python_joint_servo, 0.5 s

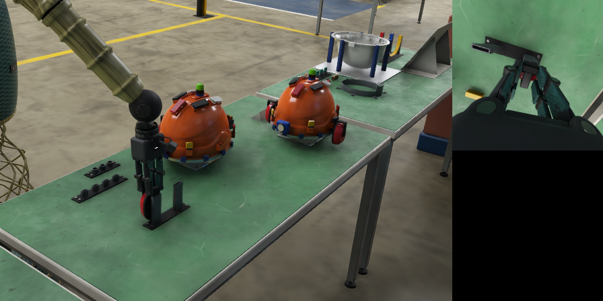R joints 138 32 -4 92 -33 -40 35, 761 -543 117, 5 -4 -100, -58 -82 0, 28. Torso joints 586. Base. Camera 950 -1878 875, 1 90 -43, 100 1 5
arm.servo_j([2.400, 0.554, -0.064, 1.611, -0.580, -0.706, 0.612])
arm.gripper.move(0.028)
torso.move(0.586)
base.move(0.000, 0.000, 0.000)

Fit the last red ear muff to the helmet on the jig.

arm.servo_j([2.474, 0.552, -0.066, 1.612, -0.578, -0.777, 0.608])
arm.gripper.move(0.000)
torso.move(0.587)
